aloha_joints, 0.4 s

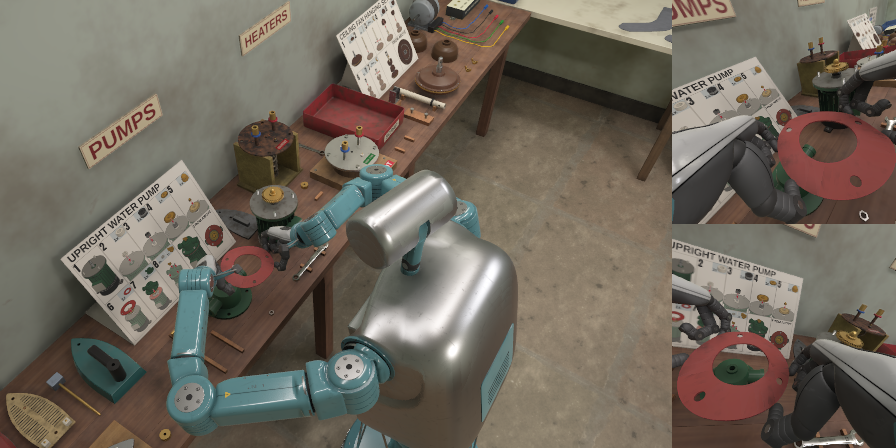R joints 84 23 -75 121 34 -101 117, 516 -23 156, 18 37 -91, 90 -43 0, 29, tips 16 16 107, 16 77 107, 6 43 75. L joints 92 44 -80 99 83 -51 37, 572 92 156, -17 -37 -91, -90 43 0, 29, tips 16 -17 107, 16 -78 108, 6 -44 74. Torso joints 210. Base. Camera -148 679 1347, 36 -56 -74, -84 -54 0
[1.612, 0.765, -1.391, 1.727, 1.446, -0.895, 0.650, 0.30, 0.016, -0.017, 0.107, 0.016, -0.078, 0.108, 0.006, -0.044, 0.074, 1.464, 0.407, -1.314, 2.116, 0.596, -1.769, 2.051, 0.30, 0.016, 0.016, 0.107, 0.016, 0.077, 0.107, 0.006, 0.043, 0.075, 0.210, 0.000, 0.000, 0.000]

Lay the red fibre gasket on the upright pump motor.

[1.691, 0.529, -1.388, 1.557, 1.489, -0.956, 0.635, 0.30, 0.017, -0.016, 0.107, 0.016, -0.078, 0.108, 0.006, -0.044, 0.074, 1.500, 0.594, -1.217, 2.220, 0.711, -1.798, 2.025, 0.29, 0.016, 0.016, 0.107, 0.016, 0.075, 0.108, 0.007, 0.043, 0.074, 0.211, 0.000, 0.000, 0.000]
